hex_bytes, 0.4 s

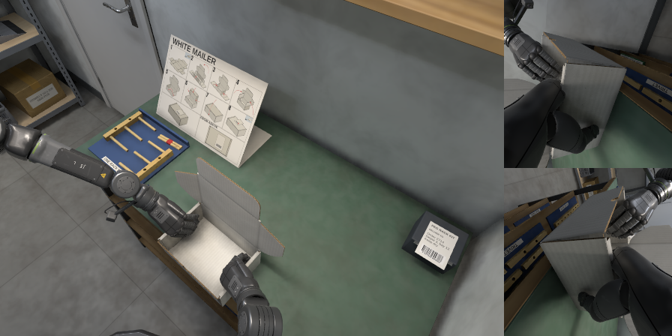R -16 827 262, 31 80 51, -83 -3 56, 4, tips 16 39 122, 21 58 123, 4 57 125, -12 57 121, -28 57 109. L -183 831 407, 46 82 34, -55 -3 84, 4, tips 16 -37 123, 22 -58 125, 4 -53 126, -12 -51 120, -28 -51 109. Base. Camera 862, 0 81 59, 100 0 0

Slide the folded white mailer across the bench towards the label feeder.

85E7FE8718498067E9FEE7F57A882E8018378187FA82B8167F68128078008008008037FF7F8800800800FF37EE86E8388057D18127FA7ED80C800800800800800800800800800
